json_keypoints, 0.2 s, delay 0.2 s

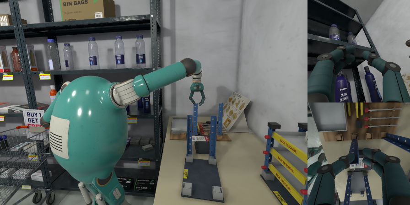R 572 -360 269, 2 -4 -100, 49 -87 4, 16, tips 0 -17 145, 12 16 147, -12 16 146. L 287 250 321, 50 -26 83, -5 -96 -27, 15, tips 0 17 145, 12 -15 146, -12 -15 146. Base. Camera -545 -814 539, 78 59 -21, 59 -80 -3
{"right": {"points": [569.1, -355.6, 389.0, 563.3, -344.4, 268.4, 580.7, -375.6, 269.9], "thumb": [0.0, -17.0, 145.4], "index": [11.5, 16.1, 146.6], "middle": [-11.5, 15.6, 146.5]}, "left": {"points": [227.2, 280.8, 222.1, 286.1, 232.6, 316.6, 287.9, 266.4, 326.2], "thumb": [0.0, 16.8, 145.2], "index": [11.5, -15.5, 146.3], "middle": [-11.5, -15.5, 146.3]}, "base": [0.0, 0.0, 0.000]}

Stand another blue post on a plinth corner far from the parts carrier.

{"right": {"points": [568.9, -355.8, 351.8, 563.4, -344.6, 231.1, 580.6, -375.6, 232.7], "thumb": [0.0, -16.9, 145.4], "index": [11.5, 16.2, 146.5], "middle": [-11.5, 15.7, 146.1]}, "left": {"points": [227.3, 280.8, 222.2, 286.2, 232.6, 316.7, 287.9, 266.7, 326.3], "thumb": [0.0, 16.7, 145.2], "index": [11.5, -15.8, 146.4], "middle": [-11.5, -15.8, 146.4]}, "base": [0.0, 0.2, 0.000]}
